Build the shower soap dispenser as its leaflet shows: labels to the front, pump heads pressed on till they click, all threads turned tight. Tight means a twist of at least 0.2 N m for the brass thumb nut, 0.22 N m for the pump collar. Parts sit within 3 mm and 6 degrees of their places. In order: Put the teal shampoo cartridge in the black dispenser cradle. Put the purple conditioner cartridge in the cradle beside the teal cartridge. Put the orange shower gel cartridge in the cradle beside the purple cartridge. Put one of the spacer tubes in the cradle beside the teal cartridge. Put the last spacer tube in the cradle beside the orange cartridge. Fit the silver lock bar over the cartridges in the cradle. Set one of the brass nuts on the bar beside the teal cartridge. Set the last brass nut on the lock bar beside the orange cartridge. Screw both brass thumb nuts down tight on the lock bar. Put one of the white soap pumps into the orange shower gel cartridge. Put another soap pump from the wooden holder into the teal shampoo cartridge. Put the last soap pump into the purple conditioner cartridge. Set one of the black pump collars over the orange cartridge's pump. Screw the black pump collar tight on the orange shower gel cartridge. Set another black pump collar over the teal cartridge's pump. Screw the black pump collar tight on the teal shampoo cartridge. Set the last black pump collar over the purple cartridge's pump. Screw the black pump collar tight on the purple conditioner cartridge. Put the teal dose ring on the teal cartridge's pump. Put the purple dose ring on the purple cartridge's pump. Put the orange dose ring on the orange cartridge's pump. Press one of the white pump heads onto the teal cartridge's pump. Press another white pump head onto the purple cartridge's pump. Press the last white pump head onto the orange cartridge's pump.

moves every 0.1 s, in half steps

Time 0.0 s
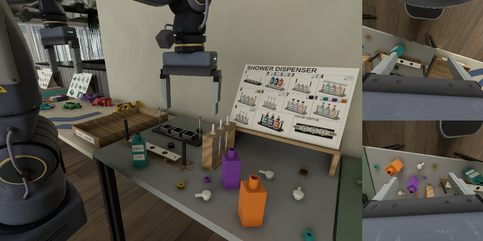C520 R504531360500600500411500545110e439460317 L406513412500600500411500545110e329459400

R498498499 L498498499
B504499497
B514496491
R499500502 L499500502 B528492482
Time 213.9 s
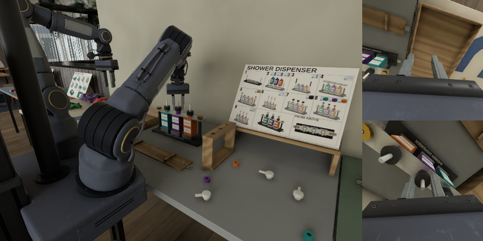C520 R495570492500600500400500491032e494493415 L409540497501600500412500548038e356462441

hold
R499500497500548500500
R499500497500596500500
R499502497500612500500
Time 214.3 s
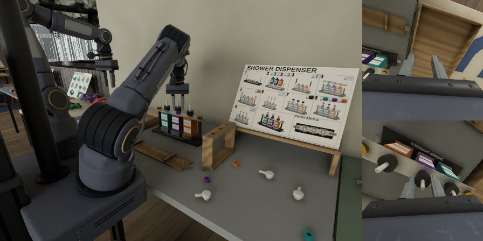C520 R495570492500600500401500515032e492492416 L409540497500600500412500548038e356462441

R499502497500614500500
R501502498500614500500
R500502500500614500500
R500502500500616500500e483496506
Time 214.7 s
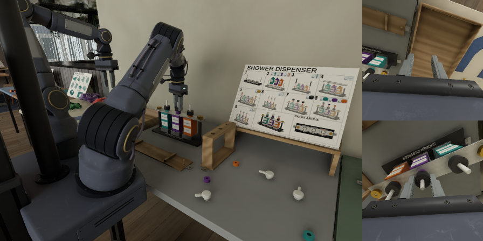C520 R495570492500600500447500585032e487490417 L409540497500600500412500548038e356462441

R500502500500616500500
R500502500500614500500
R500502500500616500500
R500502500500614500500
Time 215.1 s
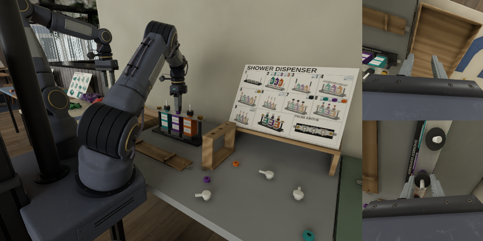C520 R495570492500600500542500591032e483488418 L409540497500600500412500548038e356462442

R500500500500614500500
R500500500500614500500
R500500500500610500514
R502500501500586500500
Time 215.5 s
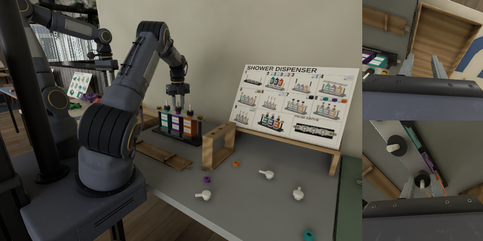C520 R495571492500600500595500530032e477487419 L409540497500600500412500548038e356462442

R502500501500562500500
R502500501500532500500
hold
hold
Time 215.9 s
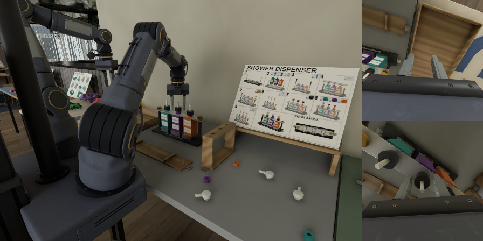C520 R495571492500600500600500501046e475488420 L409540497500600500412500548038e356462442

hold
hold
hold
R500498496502454501500
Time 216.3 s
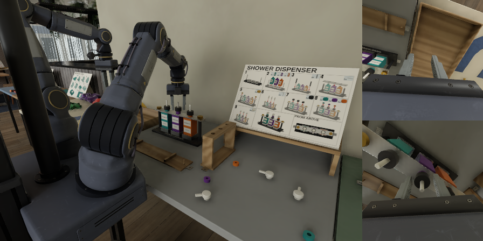C520 R495571492500600500600500501046e475488420 L409540497501600500412500548038e356462441

R500498496502410501500e529502492
R499498497500394500500
R501500498500392500500
R501498498500390500500
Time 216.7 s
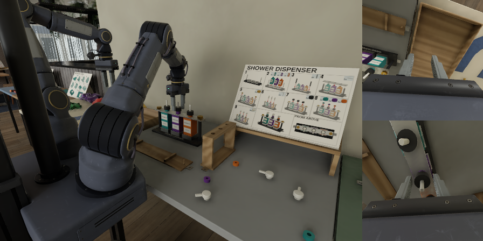C520 R495571492500600500573500569046e480488418 L409540497501600500412500548038e356462441

R501498498500392500500
R499498497500392500500
R499498497500392500500
R501498496500394500500
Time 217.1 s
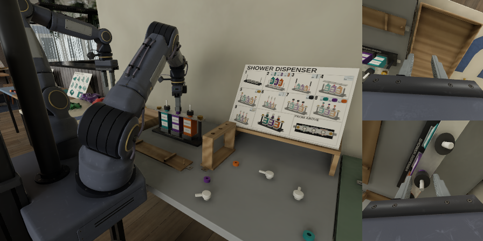C520 R495571492500600500499500600046e485489417 L409540497501600500412500548038e356462441

R501498496500392500500
R499498497500392500500
R499498497502394501500e527510495
R501500498500394500500
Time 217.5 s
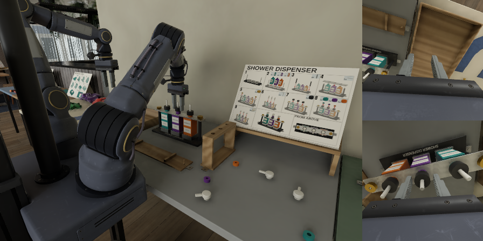C520 R495571492500600500427500568046e490491416 L409540497501600500412500548038e356462441

R501498498500390500500
R499498497500390500500
R500498496500390500500
R499500497500394500500
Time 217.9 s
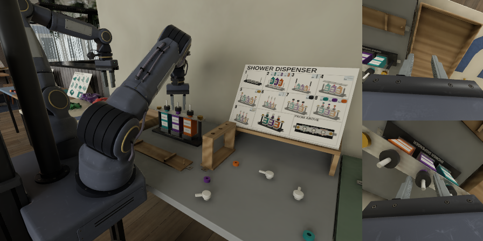C520 R495570492500600500400500502046e494493415 L409540497501600500412500548038e356462441

R499500497500392500500
R499500497500390500500
R499498497500390500500e522520498
R501498498500392500500
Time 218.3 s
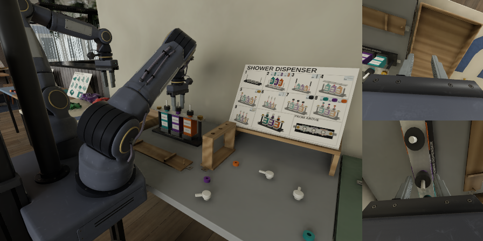C520 R495571492500600500437500422046e498496415 L409540497501600500412500548038e356462441

R501498498500394500476
R499498497502416501500
R499498497500440500500
R501498498500468500500
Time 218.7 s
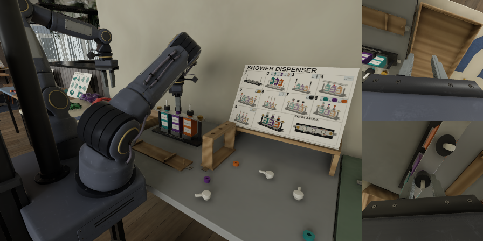C520 R495570492500600500496500400033e501499415 L409540497501600500412500548038e356462441

hold
hold
hold
hold
R501498498500548500500
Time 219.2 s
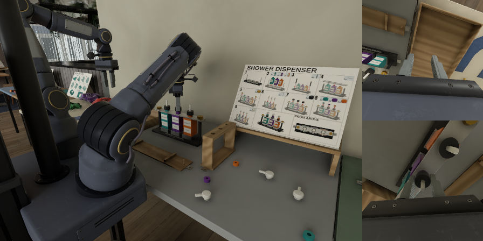C520 R495570492500600500501500400033e501499415 L409540497501600500412500548038e356462441

R501498498500592500500
R501500498500608500500
R501500498500610500500
R501500498500610500500
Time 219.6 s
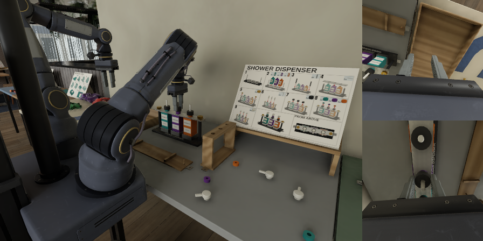C520 R495571492500600500433500426033e498496415 L409540497501600500412500548038e356462441

R501500498500608500500e488492504
R501500498500610500500
R501500498500610500500
R501500498500610500500
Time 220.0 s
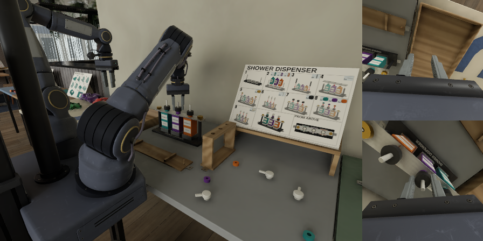C520 R495571492500600500400500498033e494493415 L409540497500600500412500548038e356462442

R501500498500610500500
R501500498500610500500
R501500498500608500500
R501500498500610500500
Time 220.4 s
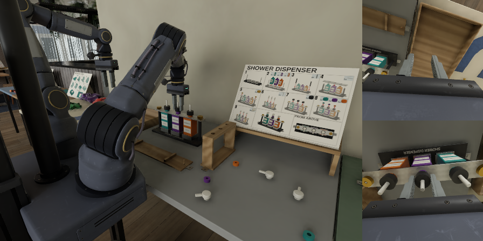C520 R495571492500600500431500572033e489491416 L409540497500600500412500548038e356462442

R501500498500610500500e485496505
R501500498500610500500
R501500498500608500500
R501500498500610500500
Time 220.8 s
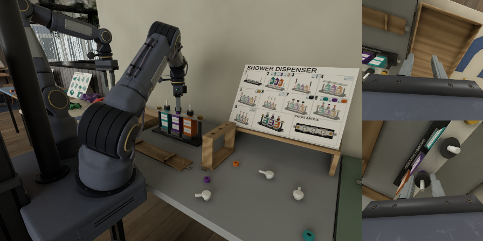C520 R495571492500600500506500600033e485489417 L409540497501600500412500548038e356462442

R501500498500608500500
R501500498500610500500
R501500498500608500500
R501500498500610500500
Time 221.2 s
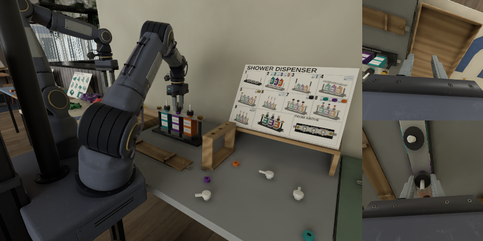C520 R495571492500600500570500572033e480488419 L409540497501600500412500548038e356462442

R501500498500606500513
R501500498500586500500
R501498498500560500500
R501498498500532500500
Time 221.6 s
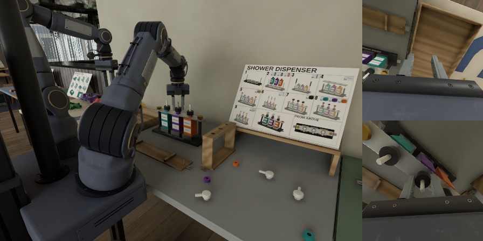C520 R495571492500600500600500505034e475487420 L409540497501600500412500548038e356462442

hold
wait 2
R499498497500500500500
hold
hold
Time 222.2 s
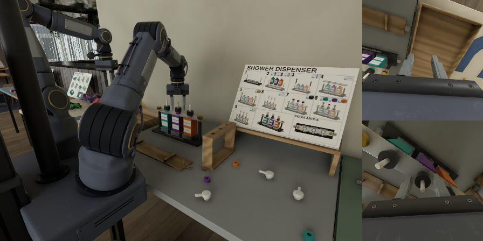C520 R495571492500600500600500501046e475488420 L409540497501600500412500548038e356462441

R501500496
hold
R501498496500476500500
R499498497500432500500
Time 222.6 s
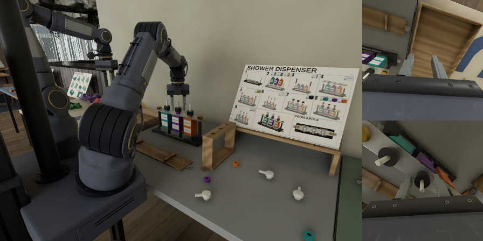C520 R495571492500600500599500514046e475488420 L409540497501600500412500548038e356462442

R499498497502400501500e531504492
R501498498502390501500
R501498496500390500500
R499498497500392500500
